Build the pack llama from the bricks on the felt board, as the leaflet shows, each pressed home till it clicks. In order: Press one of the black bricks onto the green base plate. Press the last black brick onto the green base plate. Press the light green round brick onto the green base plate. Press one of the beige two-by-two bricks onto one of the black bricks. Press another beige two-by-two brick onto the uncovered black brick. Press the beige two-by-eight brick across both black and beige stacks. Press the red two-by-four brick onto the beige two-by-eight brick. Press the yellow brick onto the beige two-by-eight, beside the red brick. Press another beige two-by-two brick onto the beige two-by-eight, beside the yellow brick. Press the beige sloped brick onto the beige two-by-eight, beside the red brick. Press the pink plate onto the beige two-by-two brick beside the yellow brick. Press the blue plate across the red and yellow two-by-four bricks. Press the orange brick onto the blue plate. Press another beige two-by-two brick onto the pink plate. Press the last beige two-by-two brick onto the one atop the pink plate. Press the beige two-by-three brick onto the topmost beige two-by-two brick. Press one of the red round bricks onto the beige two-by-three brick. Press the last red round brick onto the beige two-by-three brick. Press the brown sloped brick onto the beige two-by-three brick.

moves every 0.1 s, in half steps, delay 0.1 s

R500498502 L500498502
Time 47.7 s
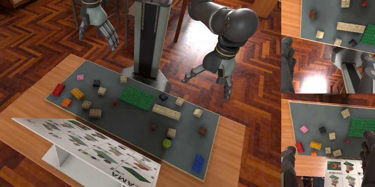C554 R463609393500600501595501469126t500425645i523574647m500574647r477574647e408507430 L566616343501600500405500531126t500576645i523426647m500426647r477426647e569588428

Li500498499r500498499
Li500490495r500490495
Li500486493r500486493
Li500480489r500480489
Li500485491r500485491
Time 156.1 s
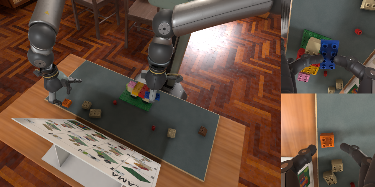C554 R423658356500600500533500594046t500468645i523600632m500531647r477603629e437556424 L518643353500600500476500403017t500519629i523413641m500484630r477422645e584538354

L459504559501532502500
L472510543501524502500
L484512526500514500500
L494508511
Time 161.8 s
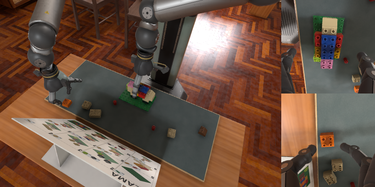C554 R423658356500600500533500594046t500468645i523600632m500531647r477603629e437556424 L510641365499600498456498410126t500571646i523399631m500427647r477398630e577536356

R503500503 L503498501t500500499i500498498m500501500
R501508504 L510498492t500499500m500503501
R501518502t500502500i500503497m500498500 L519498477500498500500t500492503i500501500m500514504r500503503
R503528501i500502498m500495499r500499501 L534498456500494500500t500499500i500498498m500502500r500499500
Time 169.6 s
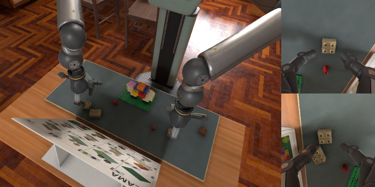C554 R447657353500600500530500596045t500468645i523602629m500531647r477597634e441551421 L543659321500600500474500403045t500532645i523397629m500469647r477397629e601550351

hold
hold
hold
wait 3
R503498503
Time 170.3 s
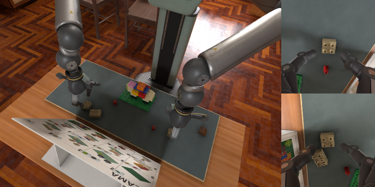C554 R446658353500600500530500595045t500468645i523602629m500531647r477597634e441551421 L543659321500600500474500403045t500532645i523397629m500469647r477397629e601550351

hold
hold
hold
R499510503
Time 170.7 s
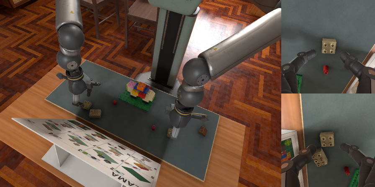C554 R446658353500600500530500595045t500468645i523602629m500531647r477597634e441551421 L543659321500600500474500403045t500532645i523397629m500469647r477397629e601550351

R501520502t500502500m500498500
R501528502t500504499m500494499
R501530502t500502500m500498500
R499526503t500504500m500496500
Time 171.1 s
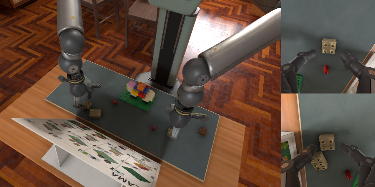C554 R446663353500600500530500595040t500470645i523602629m500528646r477598634e442554421 L543659321500600500474500403045t500532645i523397629m500469647r477397629e601550351

R499514503t500507500m500495500
R501504502t500510500m500491500
R501500504
Rt500507498i500498502m500489497r500504497
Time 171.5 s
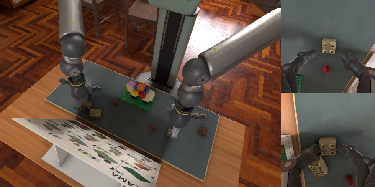C554 R446666353500600500530500595028t500476645i523602629m500522647r477598634e442557420 L543659321500600500474500403045t500532645i523397629m500469647r477397629e601550351

Rt500514494i500494505m500476490r500501499
R501486504t500522490m500466482r500497502
R506468504i500494505m500467484r500493505
R526446511500502500500t500522491i500494505m500466484r500494505
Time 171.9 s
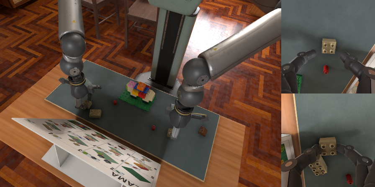C554 R447663354500600500530500596025t500478644i523597634m500521646r477596635e441555421 L543659320500600500474500403045t500532645i523397629m500469647r477397629e601550351

R550432519500506500500i500493505r500493505
R573432527500508500500i500494504m500466483r500493504
R588442532500508500500
R596448535502508499500i500495503r500494503
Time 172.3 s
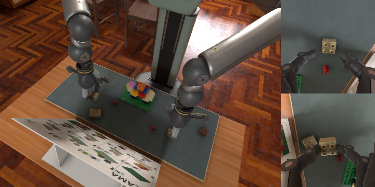C554 R462649358500600499535501594025t500478644i523589639m500521646r477587640e440546423 L543659321500600500474500403045t500532645i523397629m500469647r477397629e601550351

R595452534502508499500i500495503r500493504
R598454535502508499500
R600456536500510500500i500496502r500494503
R598466535500508500500
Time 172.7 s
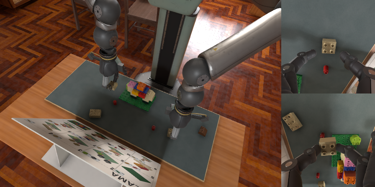C554 R482640365499600499541501591025t500478644i523585642m500521646r477580644e443541422 L543659321500600500474500403045t500532645i523397629m500469647r477397629e601550351

R590476531502506499500e538476481
R565486524502506499500i500497501e536474483
R541494516e522482491
R519500510i500497501r500499500
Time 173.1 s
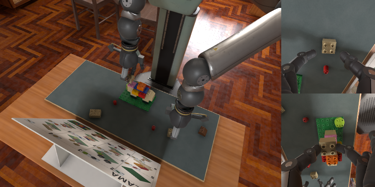C554 R497636370499600500544501590025t500478644i523581644m500521646r477578645e449536419 L543659321500600500474500403045t500532645i523397629m500469647r477397629e601550351

R504500505i500497501
R499500503499500498500
hold
hold
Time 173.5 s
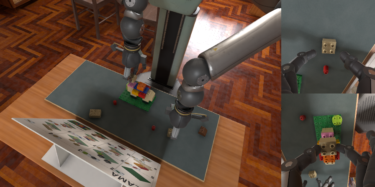C554 R498637370500600500545500590025t500478644i523578645m500521646r477577645e449536419 L543659321500600500474500403045t500532645i523397629m500469647r477397629e601550351

R501506502
R500516500502502499500
R500520500
R498520501
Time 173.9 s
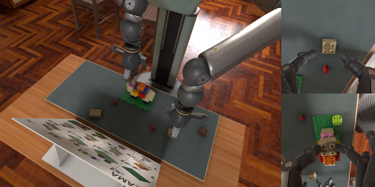C554 R498639370500600501545499589025t500478644i523578645m500521646r477577645e450538418 L543659321500600500474500403045t500532645i523397629m500469647r477397629e601550351

R499516503
R499512503
R499508503498500501500
R499508503
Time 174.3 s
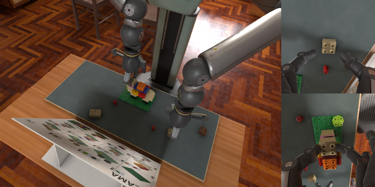C554 R498642370500600501545499589025t500478644i523578645m500521646r477577645e450540418 L543659321500600500474500403045t500532645i523397629m500469647r477397629e601550351

R499510503
R499512503
R499516503
R499518503
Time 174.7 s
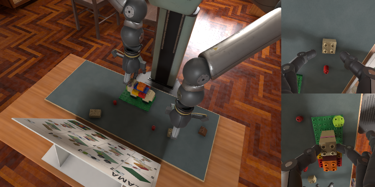C554 R498644370500600500545500589025t500478644i523578645m500521646r477577645e450541417 L543658321500600500474499403045t500532645i523397629m500469647r477397629e601550351

hold
hold
R500508504t500517494m500474489 L500508500
R500504504t500506498m500490497 L500520500t500499500m500502500
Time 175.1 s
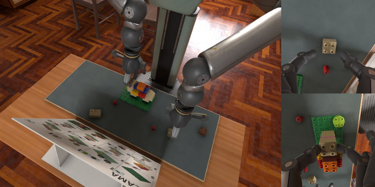C554 R498644370500600500545500589025t500478644i523578645m500521646r477577645e450541417 L543659321500600500474500403045t500532645i523397629m500469647r477397629e601550351

R499502503t500499500m500500501 L499528503t500498500m500504499
R500500504m500500501 L499528503500498500500t500493499i500504503m500512498r500504503
Rt500499500m500499500 L499522503t500498500i500499500m500502500r500500499
R501496504m500500499 L501514502t500496501m500503501r500499499
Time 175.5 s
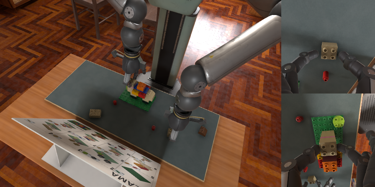C554 R498644370500600500545500589029t500476644i523578645m500523647r477577645e450541417 L543665320500600500475500403034t500528644i523399631m500476646r477400631e600554350

R499482503t500498500m500502499 Lt500494501m500503501
R494468502500498500500t500499500i500502499m500501499r500502499 Lt500490500m500508500
R473454496500492500500t500495500i500505498m500504500r500505498 Lt500495500m500505500
R447452486500484500500t500493500i500514492m500506500r500514492 Lt500496499i500501501m500506498
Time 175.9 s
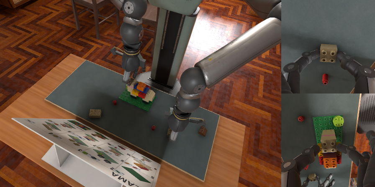C554 R496638370500600500543500590033t500474644i523580644m500525646r477579644e449537419 L543666320500600500475500403028t500524645i523397629m500478647r477397629e600554350

R420478478500480500500i500516490m500506501r500517490 L499488503t500488495i500505504m500520492r500504504
R402512474500476500500i500516490r500516490e475498518 L496472506t500480491i500506505m500531485r500506505
R395532473500476500500t500498501i500512492r500512492 L487450516500502500500t500477490i500506505m500534483r500506505
R398536471498476501500i500507494r500507494 L477434528500504500500i500506505m500534483r500506505
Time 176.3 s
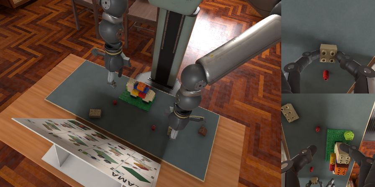C554 R476639364500600501527499596044t500468644i523599632m500530647r477598633e443536423 L542661322500600500475500403025t500522644i523402633m500479646r477402633e601551350

R399540473498476501500i500503497r500504497 L462430545500506500500i500506505r500506505
R402540474498476501500i500502498r500502498 L452434558500508500500i500507505r500507505
R404540475498476501500i500502498r500504496 L446438564499508498500i500507504r500507505e462462507
R411534477498478501500e496542491 L447442566501508497500i500507504
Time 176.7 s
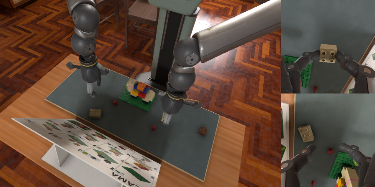C554 R455647357500600500510500600045t500468645i523599632m500530647r477600631e441541424 L533647332500600499470499405025t500522644i523410639m500479646r477410639e597543352

R435526483498484501500e497540493 L442448570502510499500i500507504r500504503
R460516492498492501500e500530494 L442456570500508500500i500507504
R481506497i500503498e502516495 L439462574500508500500i500507503r500501500
R496500501e504510494 L438472576502508499500
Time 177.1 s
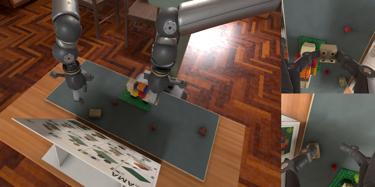C554 R445652355500600500502500600045t500468645i523598633m500530647r477600631e439547423 L519637347500600499464499407025t500522644i523419644m500479646r477413641e588537354

Ri500504496 L434486578503510501500i500504502r500498499
Ri500503497 L434494578501510502500
L441498573500508500500
L446498564500506500500
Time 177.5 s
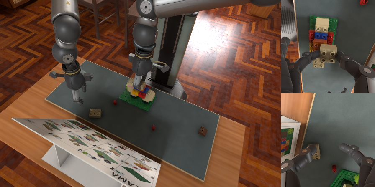C554 R445652355500600500502500600045t500468645i523602630m500530647r477600631e439547423 L505635363500600500458500409025t500522644i523422645m500479646r477413642e574537357

L461498548500504500500
L478498530
L493498514501502502500
L500500504
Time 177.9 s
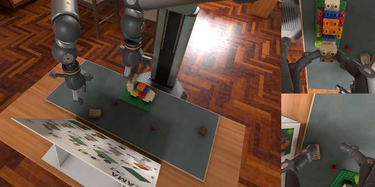C554 R445652355500600499502501600045t500468645i523602629m500530647r477600631e439547423 L499635370500600500456500410025t500522644i523422645m500479646r477413641e567537359

hold
hold
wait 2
L502498499
L504498499
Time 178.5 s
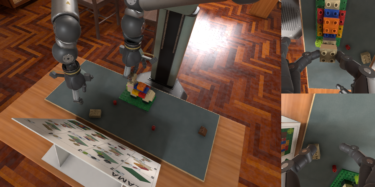C554 R445652355500600499502501600045t500468645i523602629m500530647r477600631e439547423 L499635370500600500455500411025t500522644i523422645m500479646r477413641e567537359

hold
hold
hold
L502504499502500499500
L501510497504500499500
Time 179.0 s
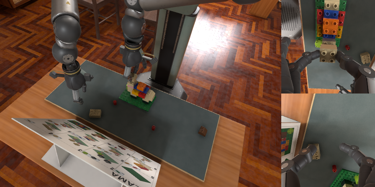C554 R445652355500600499502501600045t500468645i523602629m500530647r477600631e439547423 L499635370500600501455501411025t500522644i523422645m500479646r477413641e568538359

L502512499
L503512501
L503510501
L503508501
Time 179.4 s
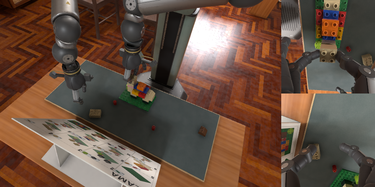C554 R445652355500600500502500600045t500468645i523602629m500530647r477600631e439547423 L499638370501600502455502411025t500522644i523422645m500479646r477413641e567539358

L501510502
L503512501
L503516501
L503518501
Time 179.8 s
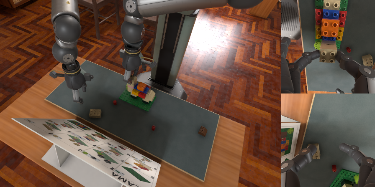C554 R445652355500600499502501600045t500468645i523602629m500530647r477600631e439547423 L499640370500600502455502411025t500522644i523422645m500479646r477413641e567540358

hold
hold
L503508501t500489497m500519494r500499500
L503504501t500500501m500501500
L503502501t500501500m500500501
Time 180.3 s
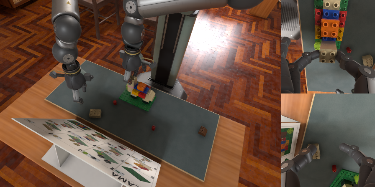C554 R445652355500600500502500600045t500468645i523602629m500530647r477600631e439547423 L499640369500600502455502411026t500522644i523422645m500478646r477413641e567541358

L503500503m500501500
Lt500501499m500500499
R503498501 L503496503m500500499
R509500496 L503486501t500504500i500498499m500496500e496486506
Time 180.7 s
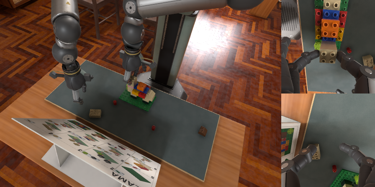C554 R445652355500600499502501600045t500468645i523602629m500530647r477600631e439547423 L499640370501600502455502411030t500524644i523422645m500476646r477412641e567540358

R519504488 L504472499t500503500i500492496m500497500r500496497e500478506
R534510478 L512456482500502500500t500503500i500492496
R547516466 L524450463500506500500t500500501i500477485m500501501r500486489e526466500
R556520461 L538464438498510501500t500498500i500481487m500505499r500488491e538466498
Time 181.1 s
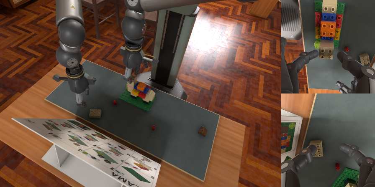C554 R451654350500600500502500600045t500468645i523602629m500530647r477600631e445550418 L502632365501600502454502411035t500527644i523411640m500474646r477407637e571534359

R552520462 L546490421498510501500t500491498i500491494m500514496r500496497
R539516474 L549514416500510500500t500499500i500495495m500502500r500496497
R524508484 L548532419500512500500t500496499i500498498m500505499r500499499
R510502494 L545546424498512501500t500502501i500497497m500495502r500497497
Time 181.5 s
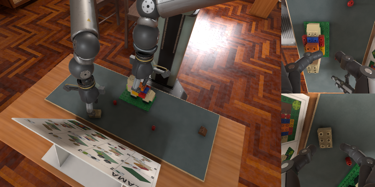C554 R460658343500600500502500600045t500468645i523602629m500530647r477600631e455554413 L512634348501600502446502416024t500523644i523401632m500481645r477399631e580534356

L542552427496512501500i500496496
R501498504 L540558433498512501500
L537560436498510501500
L534564444498510501500
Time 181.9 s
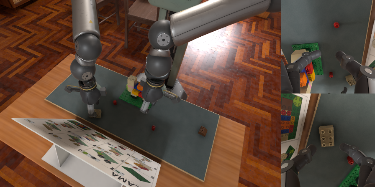C554 R460658343500600499502501600045t500468645i523602629m500530647r477600631e455555412 L520646333500600501439501421028t500524644i523401632m500478646r477398629e584541353

L527560455498510501500
L516546474
L505530491498504501500
L501514502
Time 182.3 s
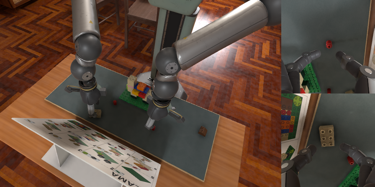C554 R460658342500600499502501600045t500468645i523602629m500530647r477600631e455555412 L524657326500600501435500424029t500524645i523401632m500478646r477398629e584547352

hold
L499498503
hold
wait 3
L500498504
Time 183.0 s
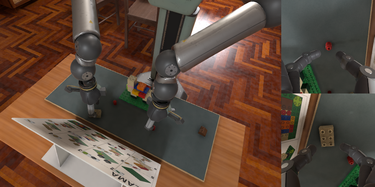C554 R460658343500600499502501600045t500468645i523602629m500530647r477600631e455555412 L524658326500600500435500424029t500524645i523401632m500478646r477398629e584548352

hold
L499498503
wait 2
R499508503
R497520503t500502500m500498500r500503498
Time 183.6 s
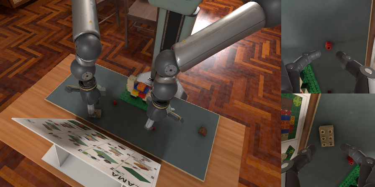C554 R460658342500600499502501600045t500468645i523602629m500530647r477600631e455555412 L524658326500600500435500424029t500524645i523401632m500478646r477398629e584548352

R499530503t500504499i500500501m500495499r500502498
R499530503t500502500i500501500m500499500r500502498
R499524503t500504500m500497500
R499514503t500507500m500494500
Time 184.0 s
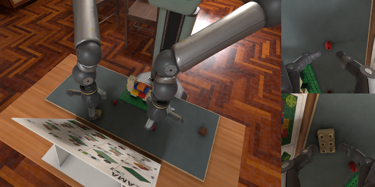C554 R460664342500600500502500600040t500470645i523603629m500528646r477602630e456559412 L524658326500600500435500424029t500524645i523401632m500478646r477398629e584548352

R501506504t500510500m500491500
Rm500492500
Rt500508498i500498502m500489497r500498502
Rt500515494i500494505m500477490r500494505
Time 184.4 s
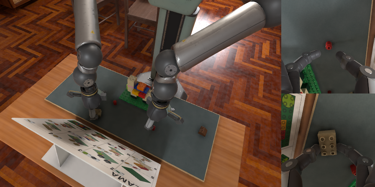C554 R460666342500600499502501600027t500477645i523603629m500522647r477602630e456560411 L524658326500600500435500424029t500524645i523401632m500478646r477398629e584548352

R499488503t500522490m500466483
R500472504500502500500i500494505r500494505
R505446507500504500500t500523490i500494505m500466483r500494505
R511426511500508500500t500522491i500494505r500493505
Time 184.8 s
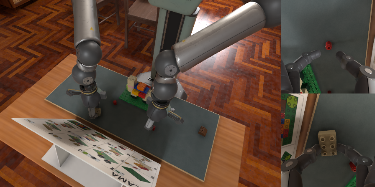C554 R460662343500600500503500600025t500479644i523597634m500521646r477596635e456558412 L524658326500600500435500424029t500524645i523401632m500478646r477398629e584548352

R523414519500516500500i500493505r500493505
R538414532502520499500
R551424542502520499500r500496503
R560432547500522500500i500498501
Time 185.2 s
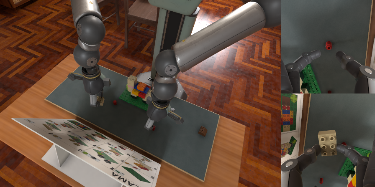C554 R466644347500600500514500599025t500479644i523589640m500521646r477589640e451547415 L524658326500600500435500424029t500524645i523401632m500478646r477398629e584548352

R567442551500522500500i500497502r500499500e491462514
R573450553502522499500e501456513
R577462558502522499500e504464509
R577474558502520499500e509470505
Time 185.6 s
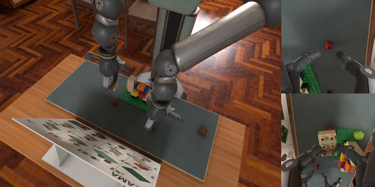C554 R481633358499600499531501595025t500479644i523587642m500521646r477584643e448537420 L524658326500600500435500424029t500524645i523401632m500478646r477398629e584548352

R573484555502520499500i500501500m500465483r500505497e513474501
R567492551501518497500e512486497
R550498538499512498500i500502499
R528498523500508500500
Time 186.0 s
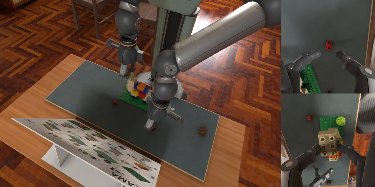C554 R496630369500600499543501590025t500479644i523586642m500521646r477586642e449532421 L524658326500600500435500424029t500524645i523401632m500478646r477398629e584548352

R513498512
hold
hold
hold
R498504501500502500500
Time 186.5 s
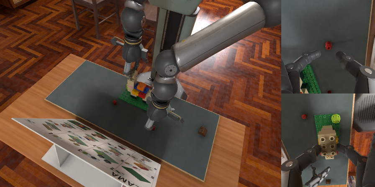C554 R498630371500600500546500589025t500479644i523588640m500521646r477588641e450532420 L524658326500600500435500424029t500524645i523401632m500478646r477398629e584548352

R497510499500504500500
R498512501
R499510503
R501510502
